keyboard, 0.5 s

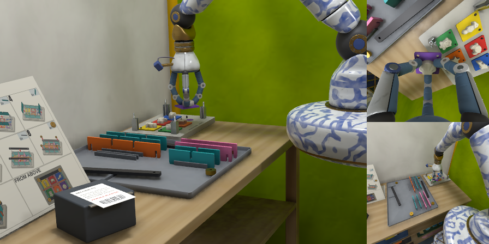R -3 369 1797, 1 100 -1, 3 1 100, 29, tips 0 -22 146, 19 11 146, -21 12 146. Base. Camera 1286, -1 24 97, 100 4 0

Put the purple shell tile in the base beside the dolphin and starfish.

> a1 f5 w119 e46 x15 middle -1 1 0
